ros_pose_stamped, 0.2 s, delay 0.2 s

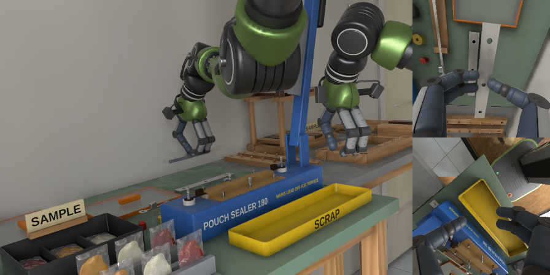R 334 -146 102, 0 0 -100, -87 49 0, 47, tips 0 -32 129, 12 31 131, -12 31 130. L 697 -74 76, 3 1 -100, 100 1 3, 12, tips 0 18 128, 12 -11 130, -12 -11 130. Base. Camera -113 570 292, 75 -64 -17, -66 -75 -9
right_pose: {position: {x: 0.3336, y: -0.1462, z: 0.1021}, orientation: {x: 0.503, y: -0.864, z: 0.001, w: 0.001}}
right_gripper: {position: 0.0466}
right_thumb: {thumb_x: 0.0000, thumb_y: -0.0324, thumb_z: 0.1295}
right_index: {index_x: 0.0115, index_y: 0.0313, index_z: 0.1307}
right_middle: {middle_x: -0.0115, middle_y: 0.0312, middle_z: 0.1304}
left_pose: {position: {x: 0.6967, y: -0.0739, z: 0.0762}, orientation: {x: 0.705, y: 0.709, z: 0.014, w: 0.008}}
left_gripper: {position: 0.0121}
left_thumb: {thumb_x: 0.0000, thumb_y: 0.0179, thumb_z: 0.1281}
left_index: {index_x: 0.0115, index_y: -0.0113, index_z: 0.1302}
left_middle: {middle_x: -0.0115, middle_y: -0.0113, middle_z: 0.1303}
base: {forward: 0.0000, left: 0.0000, turn_left: 0.000}

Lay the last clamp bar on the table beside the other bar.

right_pose: {position: {x: 0.3336, y: -0.1462, z: 0.1021}, orientation: {x: 0.503, y: -0.864, z: 0.001, w: 0.000}}
right_gripper: {position: 0.0468}
right_thumb: {thumb_x: 0.0000, thumb_y: -0.0325, thumb_z: 0.1294}
right_index: {index_x: 0.0115, index_y: 0.0314, index_z: 0.1306}
right_middle: {middle_x: -0.0115, middle_y: 0.0317, middle_z: 0.1303}
left_pose: {position: {x: 0.7127, y: -0.0793, z: 0.0095}, orientation: {x: 0.705, y: 0.709, z: 0.016, w: 0.013}}
left_gripper: {position: 0.0000}
left_thumb: {thumb_x: 0.0000, thumb_y: 0.0035, thumb_z: 0.1197}
left_index: {index_x: 0.0115, index_y: 0.0000, index_z: 0.1240}
left_middle: {middle_x: -0.0115, middle_y: -0.0003, middle_z: 0.1243}
base: {forward: 0.0002, left: 0.0002, turn_left: 0.000}
